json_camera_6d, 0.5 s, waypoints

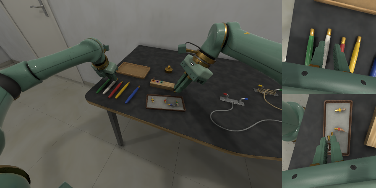R 151 -22 458, -42 69 58, -14 -69 71, 9. L -154 -88 620, 16 38 91, 92 28 -28, 20. Camera 414, 0 -72 -70
{"right": {"position": [0.151, -0.022, 0.458], "rotation": [-0.894, -0.217, -0.391, -0.144, -0.687, 0.712], "gripper": 0.009}, "left": {"position": [-0.154, -0.088, 0.620], "rotation": [0.363, -0.880, 0.305, 0.918, 0.283, -0.277], "gripper": 0.020}}

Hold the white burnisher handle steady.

{"right": {"position": [0.150, -0.023, 0.458], "rotation": [-0.892, -0.230, -0.389, -0.136, -0.684, 0.717], "gripper": 0.000}, "left": {"position": [-0.157, -0.085, 0.625], "rotation": [0.362, -0.882, 0.302, 0.919, 0.284, -0.274], "gripper": 0.020}}
